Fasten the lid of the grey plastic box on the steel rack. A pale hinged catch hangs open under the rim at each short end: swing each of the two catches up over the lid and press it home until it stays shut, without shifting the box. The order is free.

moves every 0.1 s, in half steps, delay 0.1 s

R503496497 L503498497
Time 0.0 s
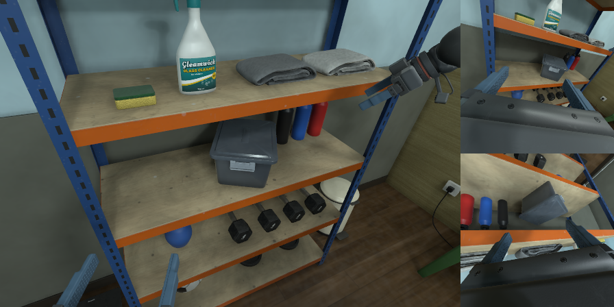C535 R593567412442573535447499415110e744566410 L464586303501508600600496499110e507677178

hold
R500496497
R498498496 L500496497
R497498494
R497496494499500501500
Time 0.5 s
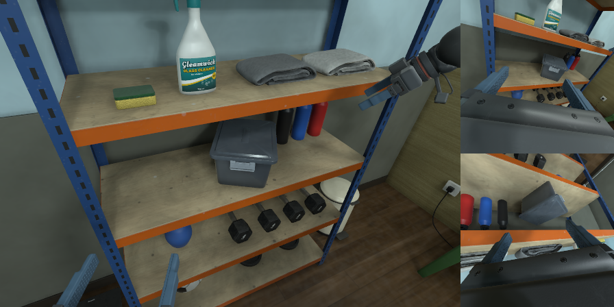C535 R593567411442573535447499415110e743566411 L464586303501508600600496499110e506676178

R496496493497502500500e490492510
R495496490e488488510
R493498490497502500500e485492513
R493498490e482494513
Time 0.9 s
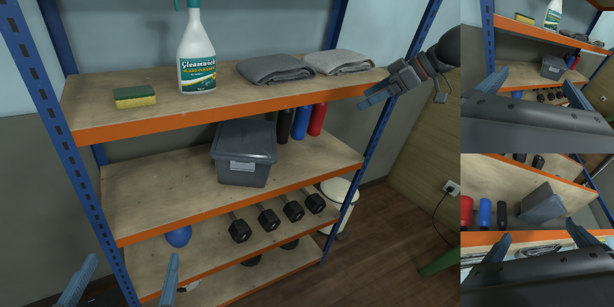C535 R591567410442574534446497416110e742564412 L464586303501508600600496499110e507676178

R490498490496502502500e482492513
R488498489496502502500e479492516
R488498486496502502500e478494518
R487498485496502502500e477490516
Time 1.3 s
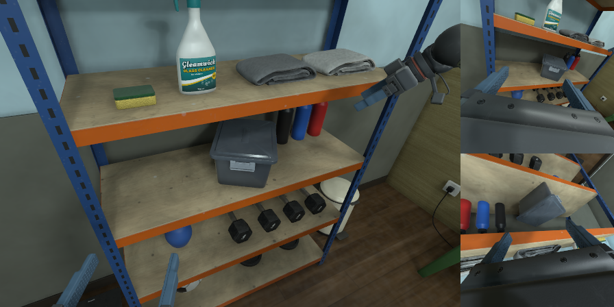C535 R589567408442574533445494417110e739562414 L464586303501508600600496499110e507676178

R487500485496502502500e474490517
R484498485494502500500e474488519
R484500485493502502500e472490518
R482500484493504502500e471494522
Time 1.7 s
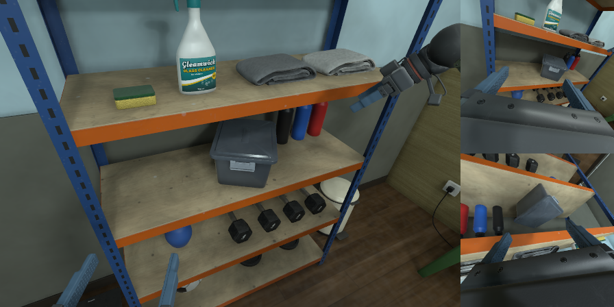C535 R585568406442575531444490418110e735560416 L464586303501508600600496499110e507676178

R482502481493504502500e468494522
R482502481492504500500e468492522
R481502479490504502500e468494522
R481502479492504503500e465496522
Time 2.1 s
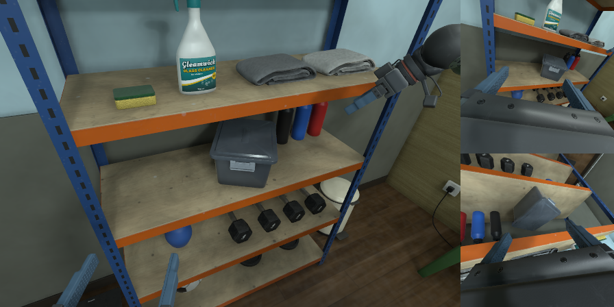C535 R580569402442577528441484421110e730558420 L464586303501508600600496499110e506676178

R479504478490504502500e466498525
R479506478490504502500e463498525
R479506478490504502500e461500524
R479506478487506502500e461500524
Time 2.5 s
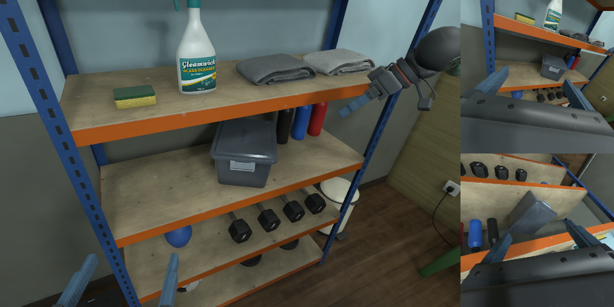C535 R576571399442578524439478424110e725557423 L464586303501508600600496499110e507676178

R479508478487506502500e460504525
R479508475487506502500e460504525
R481508474485506502500e460510525
R481510477485506502500e458512524
